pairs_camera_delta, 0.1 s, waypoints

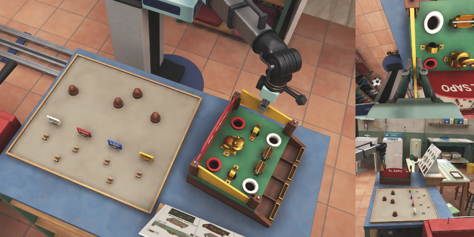R 285 -39 1186, -4 50 86, -51 73 -45, 5. Base. Camera 1147, 4 -50 -86

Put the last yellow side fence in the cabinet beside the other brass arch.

position x=-1 y=+18 z=+30 grip=-5 | base forward=+0 left=+0 turn_left=+0.0
